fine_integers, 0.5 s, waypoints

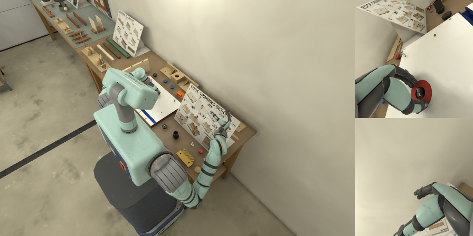R 456 -108 364, 32 93 17, 93 -28 -25, 81, tips 13 -10 103, 18 89 104, 3 90 105. L 418 488 42, -1 0 -100, -57 82 1, 39, tips 12 -15 104, 17 -65 106, 3 -66 105. Base. Camera -133 -480 1182, 38 47 -80, 77 -63 0
45618,-10835,36409,-13642,-7278,-13455,8060,1259,-1032,10330,1784,8897,10429,338,8961,10529,41834,48816,4246,9367,-29906,-45,3851,1247,-1470,10395,1731,-6532,10564,349,-6630,10539,0,0,0

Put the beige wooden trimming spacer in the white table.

45684,-10773,36436,-13639,-7281,-13460,8060,1258,-1031,10331,1784,8896,10429,337,8960,10529,41927,48797,8669,9120,-29927,-98,6065,1254,-252,10386,1803,-7693,10528,353,-7675,10525,41,78,-7
